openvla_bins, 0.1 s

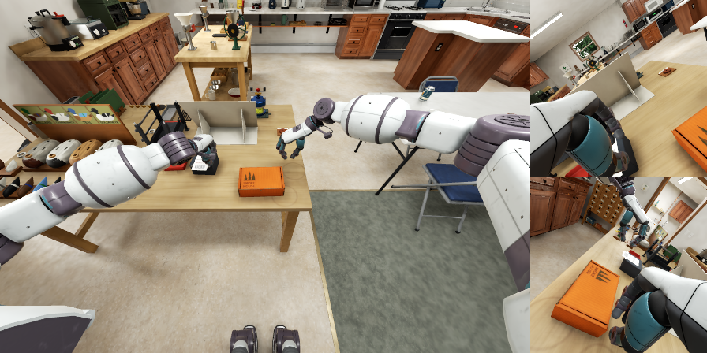R 112 -101 834, -4 63 77, -100 -8 1, 14, tips 21 40 152, 30 74 154, 6 76 154. L -240 -83 787, 0 46 89, -5 89 -46, 23, tips 22 -37 152, 30 -80 154, 6 -81 154. Base. Head 0 50. Camera 1534, 0 -64 -77

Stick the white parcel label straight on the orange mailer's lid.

128 128 128 128 128 128 35 128 125 129 128 130 129 128 130 129 112 121 127 131 127 128 22 127 132 129 128 126 129 128 127 129 128 128 128 128 128
